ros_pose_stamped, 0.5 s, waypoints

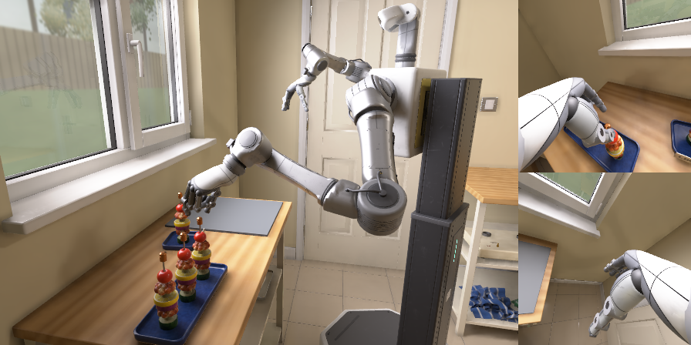R 559 -59 430, 0 0 -100, 100 0 0, 104, tips 9 -10 133, 25 112 135, 7 113 135, -11 113 131. L 303 695 211, 38 1 -92, -15 -99 -8, 23, tips 14 -23 134, 16 -79 135, 7 -46 80, -10 -43 71. Base. Camera -397 1192 536, 67 -70 -26, -73 -69 -1
right_pose: {position: {x: 0.5589, y: -0.0585, z: 0.4296}, orientation: {x: 0.707, y: 0.707, z: -0.001, w: 0.000}}
right_gripper: {position: 0.1037}
right_thumb: {thumb_x: 0.0088, thumb_y: -0.0100, thumb_z: 0.1331}
right_index: {index_x: 0.0249, index_y: 0.1122, index_z: 0.1349}
right_middle: {middle_x: 0.0065, middle_y: 0.1127, middle_z: 0.1353}
right_ring: {ring_x: -0.0114, ring_y: 0.1131, ring_z: 0.1313}
left_pose: {position: {x: 0.3026, y: 0.6951, z: 0.2109}, orientation: {x: -0.978, y: 0.080, z: -0.192, w: 0.023}}
left_gripper: {position: 0.0233}
left_thumb: {thumb_x: 0.0141, thumb_y: -0.0231, thumb_z: 0.1338}
left_index: {index_x: 0.0160, index_y: -0.0787, index_z: 0.1351}
left_middle: {middle_x: 0.0067, middle_y: -0.0465, middle_z: 0.0801}
left_ring: {ring_x: -0.0104, ring_y: -0.0430, ring_z: 0.0713}
base: {forward: 0.0000, left: 0.0000, turn_left: 0.000}

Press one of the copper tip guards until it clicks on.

right_pose: {position: {x: 0.5592, y: -0.0584, z: 0.4295}, orientation: {x: 0.707, y: 0.707, z: -0.002, w: 0.000}}
left_pose: {position: {x: 0.3324, y: 0.7083, z: 0.2373}, orientation: {x: -0.952, y: 0.186, z: -0.048, w: 0.238}}
left_gripper: {position: 0.0235}
left_thumb: {thumb_x: 0.0136, thumb_y: -0.0233, thumb_z: 0.1338}
left_index: {index_x: 0.0159, index_y: -0.0783, index_z: 0.1351}
left_middle: {middle_x: 0.0066, middle_y: -0.0467, middle_z: 0.0805}
left_ring: {ring_x: -0.0105, ring_y: -0.0430, ring_z: 0.0714}
